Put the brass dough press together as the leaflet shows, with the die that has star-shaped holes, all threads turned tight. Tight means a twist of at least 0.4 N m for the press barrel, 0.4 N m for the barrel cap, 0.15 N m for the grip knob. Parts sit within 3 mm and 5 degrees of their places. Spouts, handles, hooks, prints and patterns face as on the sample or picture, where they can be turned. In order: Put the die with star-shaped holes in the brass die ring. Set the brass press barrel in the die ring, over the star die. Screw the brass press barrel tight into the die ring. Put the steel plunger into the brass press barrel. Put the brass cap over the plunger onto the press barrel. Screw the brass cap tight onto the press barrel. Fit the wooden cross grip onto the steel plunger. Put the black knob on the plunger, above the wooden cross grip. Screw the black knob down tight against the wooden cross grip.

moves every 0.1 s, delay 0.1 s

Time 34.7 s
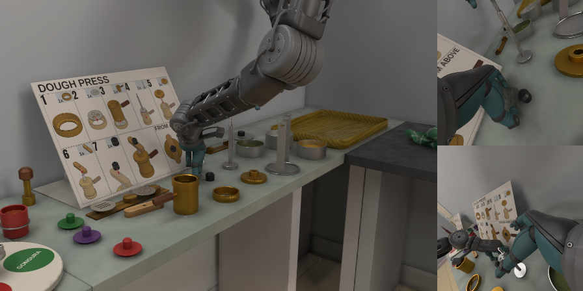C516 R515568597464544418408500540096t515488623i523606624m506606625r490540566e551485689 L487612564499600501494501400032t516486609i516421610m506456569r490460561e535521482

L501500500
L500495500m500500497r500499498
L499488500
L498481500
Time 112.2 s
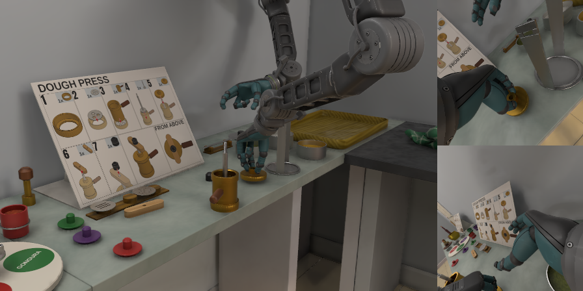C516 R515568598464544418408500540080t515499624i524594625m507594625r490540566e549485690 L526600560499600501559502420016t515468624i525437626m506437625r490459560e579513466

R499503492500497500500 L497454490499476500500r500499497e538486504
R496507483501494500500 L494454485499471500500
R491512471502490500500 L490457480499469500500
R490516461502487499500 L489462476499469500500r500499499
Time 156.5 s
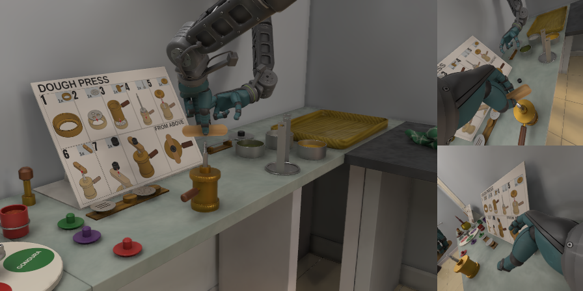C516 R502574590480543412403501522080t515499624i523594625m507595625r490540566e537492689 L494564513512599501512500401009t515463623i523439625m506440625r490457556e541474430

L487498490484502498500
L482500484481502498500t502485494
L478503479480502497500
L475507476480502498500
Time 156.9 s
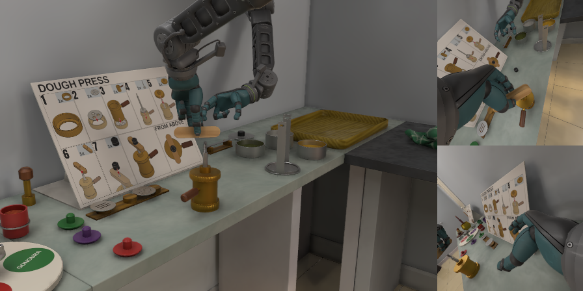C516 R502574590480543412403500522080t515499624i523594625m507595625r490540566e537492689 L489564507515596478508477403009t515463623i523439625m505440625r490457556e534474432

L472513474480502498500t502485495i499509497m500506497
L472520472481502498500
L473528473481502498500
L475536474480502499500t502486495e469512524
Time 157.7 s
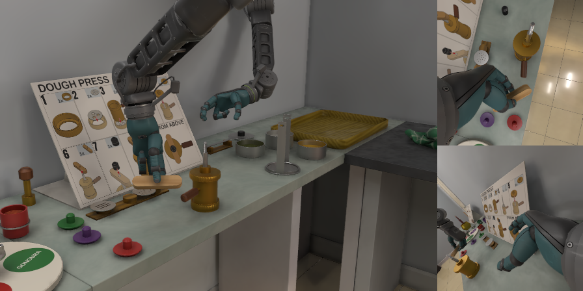C516 R502574590480543412403500522080t515499624i523594625m507595625r490540566e537492689 L469589485517570430501429429009t515464623i524440625m506440624r490457556e510484449

L497540497492501500500
L499531499496501500500
L500522500t502488495
L500515499
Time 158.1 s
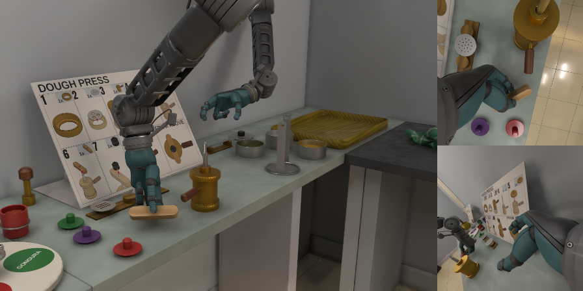C516 R502574590480543412403501522080t515499624i523594625m507595625r490540566e537492689 L467604484516562423500423437009t515464623i524440625m506440625r490457556e505494463

L500508500t502488496
L501503500500500501500t502486495i498508497m500506498
Lt502482494i498509497m500505498
Lt501482493
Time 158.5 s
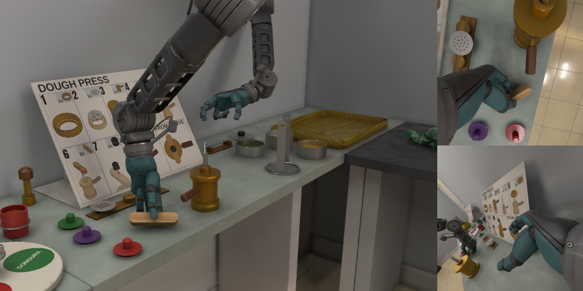C516 R502574590480543412403501522080t515499624i523594625m507595625r490540566e537492689 L467606484515563424500423437009t516465623i523440625m506442624r490457556e506495464

hold
L501501499503500499500t501484494m500504498
L501501498509501499500
L501501497514501499500
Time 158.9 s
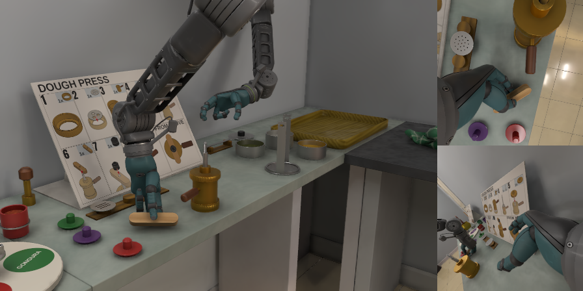C516 R502574590480543412403500522080t515499624i523594625m507595625r490540566e537492689 L467607484516565425500425434009t516464623i523440625m506442624r490457556e506495463

L502501497517501499500t501485495i499508497m500503499
L502501498518501499500t501486495
L501502498518501500500
L500502497517500501500t501487495i499507497
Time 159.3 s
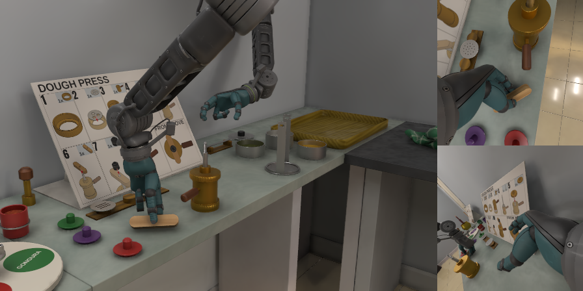C516 R502574590480543412403501522080t515499624i523594625m507595625r490540566e537492689 L467608483515582445498445417009t516464623i523440625m507441625r490457556e512494456

L500501496517500501500
L500501497513500501500
Lt501484494i499509497m499505497
L500501500t501482493i498510497m499507497
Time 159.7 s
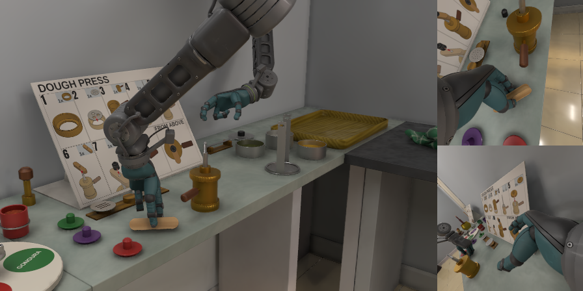C516 R502574590480543412403501522080t515499624i523594625m507595625r490540566e537492689 L467608482514591460499460408009t516464623i523440624m507441625r490457556e516495453

Lt501484494i498509497m499505497
Lt501483494m500506498
Lt501492497i500505498m500503499
L500499500t501500500i501500500m500501500
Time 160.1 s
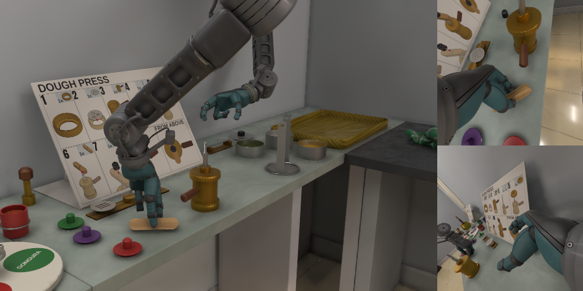C516 R502574590480543412403500522080t515499624i523594625m507595625r490540566e537492689 L467608482514591460499460408009t515464623i523439625m506440624r490457556e517495453

Lt500501500i500499500m500499500
L500499501i500499500
L499498503
L499498505
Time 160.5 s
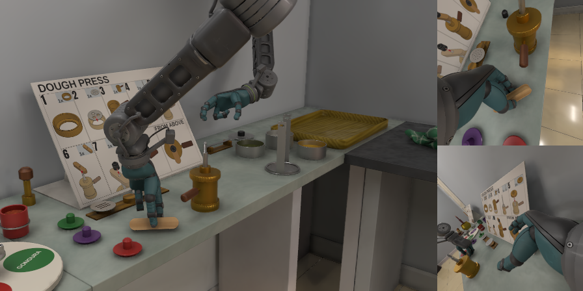C516 R502574590480543412403501522080t515499624i523594625m507595625r490540566e537492689 L467608483514591460499460409012t516466623i523438625m506439625r490457556e517495453

L500498507
L500497507e496497500
L500497507
L499497507
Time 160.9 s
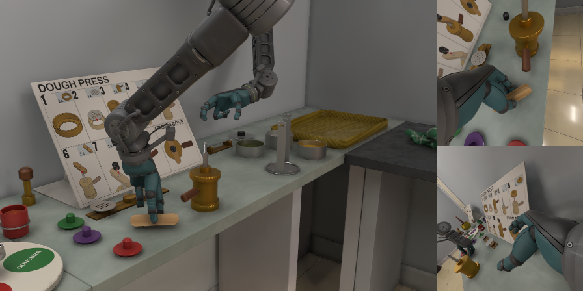C516 R502574590480543412403501522080t515499624i523594625m507595625r490540566e537492689 L467607486514591460499460409013t515466623i524438625m506439625r490457556e516494453

L500498507
L499497506
L499497504
Lt500499499
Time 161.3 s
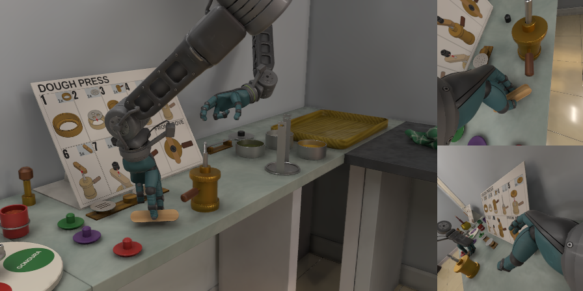C516 R502574590480543412403501522080t515499624i523594625m507595625r490540566e537492689 L467606488514591460499460408013t515466623i524438625m506439625r490457556e515494453

hold
Lm499501499
hold
Lt500498500
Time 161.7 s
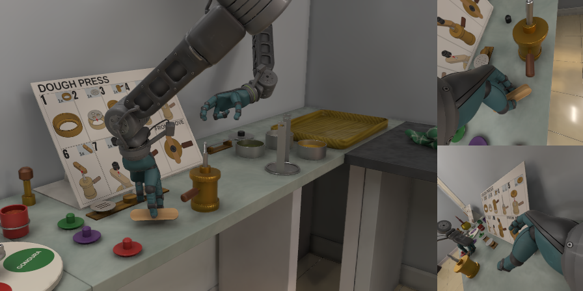C516 R502574590480543412403501522080t515499624i523594625m507595625r490540566e537492689 L467606488514591460499460408012t516466623i524438625m506439624r490457556e515493453

hold
L500501498
L501503494m501501500
L501504489
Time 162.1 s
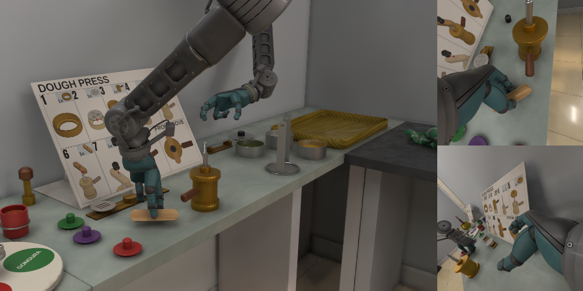C516 R502574590480543412403500522080t515499624i523594625m507595625r490540566e537492689 L467606487514591460499460408012t516466623i524438625m506439624r490457556e515494453

L501505487
L500505490i500501500
L500504495
L500502499
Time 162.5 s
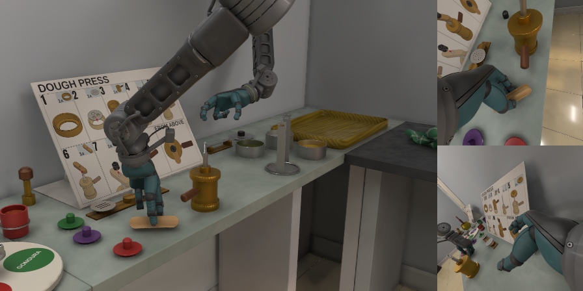C516 R502574590480543412403501522080t515499624i523594625m507595625r490540566e537492689 L467608483514591460499460408012t516466623i524438625m507439624r490457556e516494453

Li499501499
hold
hold
Li500501500
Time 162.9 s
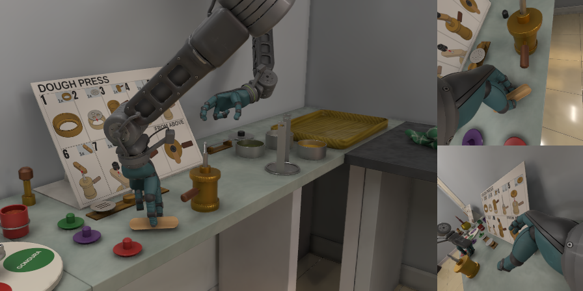C516 R502574590480543412403501522080t515499624i523594625m507595625r490540566e537492689 L467608483514591460499460408012t516466623i523438624m507439624r490457556e516494453

hold
Lt499502500i500498500m499497500
L500500501i500497500
Lt500502500m499496500
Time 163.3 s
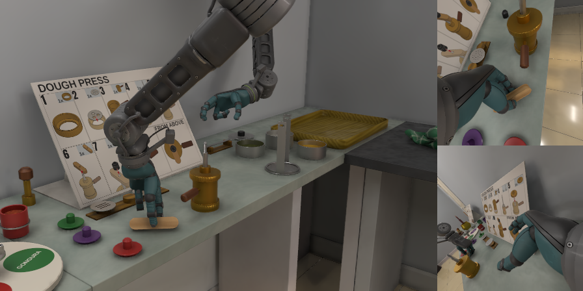C516 R502574590480543412403501522080t515499624i523594625m507595625r490540566e537492689 L467608483514591460499460409015t515467623i523436624m506438624r490457556e516494453

Lt500502500i501500500m500496500
L500500501
L500499502i500501500m501497501
L500498504
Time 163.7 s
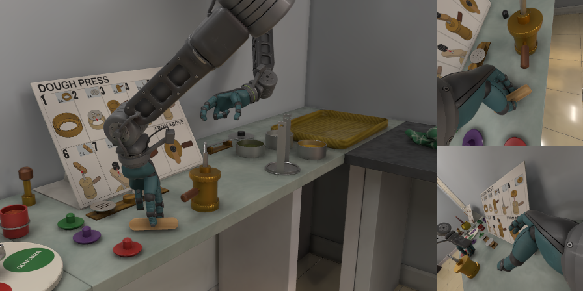C516 R502574590480543412403501522080t515499624i523594625m507595625r490540566e537492689 L467608484514591460499460408018t515469623i524436624m506435624r490457556e516494453

L500497505
L500497505t500501500i500499500r500501502
L500498506t500502501i500498501m500500501r500501505
L499498507t500503501r500501505
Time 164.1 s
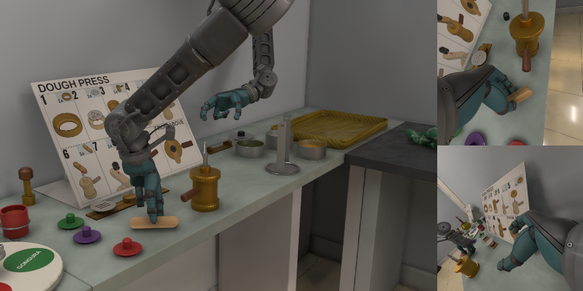C516 R502574590480543412403501522080t515499624i523594625m507595625r490540566e537492689 L467607486514591460499460409020t515470623i523435625m506434625r490458558e516494453

L499499508t500503501r500501506
L499498507i500499500r500501505
L500498506m500499500r500501504
L500498504
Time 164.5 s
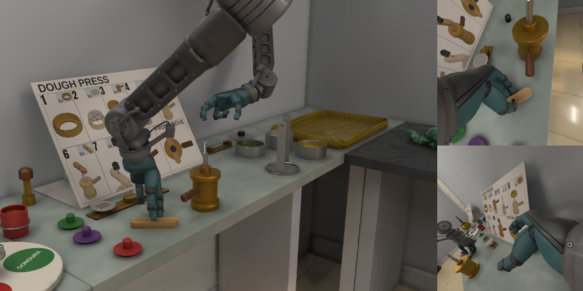C516 R502574590480543412403501522080t515499624i523594625m507595625r490540566e537492689 L467606489514591460499460408024t515472624i523434625m506434625r490460565e515494453

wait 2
L500500500
hold
L500500499503499500500t500508500i500493500m500493500
L500499496508499500500
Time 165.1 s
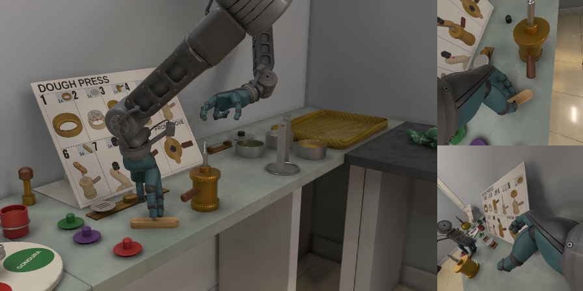C516 R502574590480543412403501522080t515499624i523594625m507595625r490540566e537492689 L467606489514591460499460408024t515472624i523433625m506433625r490460566e515494453

L500499493511498501500
L500499492513498502500
L500500493514498502500
L500501494514498501500
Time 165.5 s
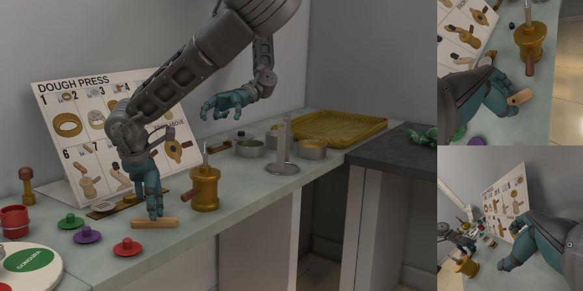C516 R502574590480543412403501522080t515499624i523594625m507595625r490540566e537492689 L467606488514595473501473404039t515480624i524427625m507426625r490460566e519495451

L500503496512498501500
L500505497510499501500
L501507498510499501500
L500507499510499501500
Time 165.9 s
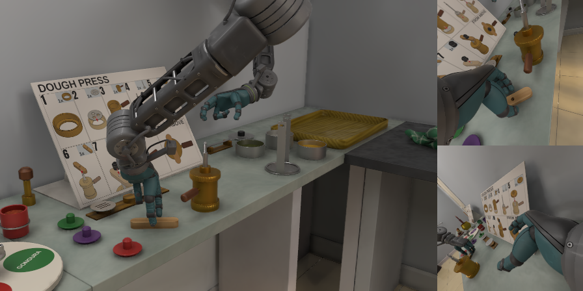C516 R502574590480543412403501522080t515499624i523594625m507595625r490540566e537492689 L467607486512599492504492400039t515480624i524427625m507426625r490460566e523499453

L500506500507499500500
L500503500503499500500
hold
hold
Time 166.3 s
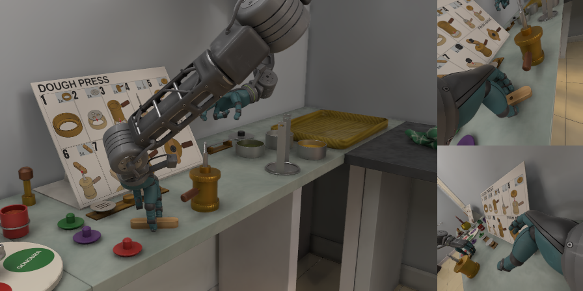C516 R502574590480543412403500522080t515499624i523594625m507595625r490540566e537492689 L467609487512599501505500400039t515480624i524427625m507427625r490460566e523501455

hold
Lt500488500i500512500m500511500
hold
Lt500497500i500502500m500503500
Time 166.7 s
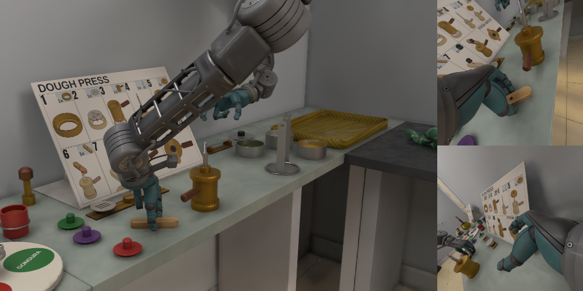C516 R502574590480543412403500522080t515499624i523594625m507595625r490540566e537492689 L467609487512599501505500400027t515474624i524433626m507431625r490460566e523501455

Lt501494498i500502499m500502499r500500499
Lt502487496i499506498m499505498r500500497
Lt502480494i499511497m499510497
L500500500r500500497
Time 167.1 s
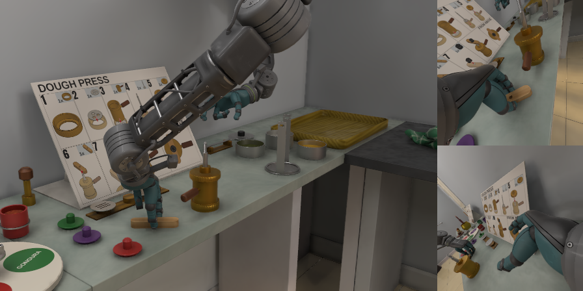C516 R502574590480543412403500522080t515499624i523594625m507595625r490540566e537492689 L467609486512599501505500400018t515469623i524436625m506435625r490460564e523501455

Lr500500497
hold
Lr500499497
hold
